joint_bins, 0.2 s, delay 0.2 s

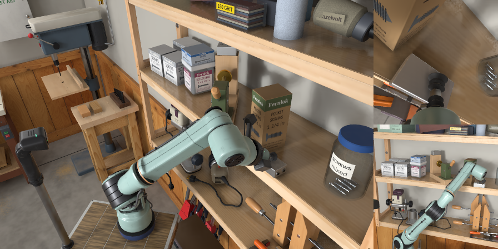R joints -21 -42 -69 62 -26 75 102, 134 -623 1569, 56 -58 -59, -9 -75 66, 40. Camera -533 -572 2136, 79 23 -56, 24 -97 -7

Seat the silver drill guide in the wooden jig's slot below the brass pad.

127 128 128 126 128 129 128 255
